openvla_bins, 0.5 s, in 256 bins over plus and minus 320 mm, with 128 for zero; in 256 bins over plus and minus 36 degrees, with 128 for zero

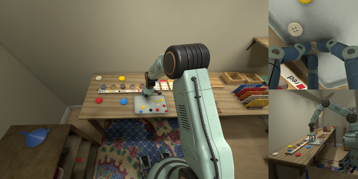R 112 68 854, 0 61 79, -85 42 -33, 14, tips 0 -12 145, 14 7 145, -15 8 145. Base. Camera 734, 0 -62 -79

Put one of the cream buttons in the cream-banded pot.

124 114 116 128 128 128 1 128 129 128 127 127 127 129 127 127 128 128 128
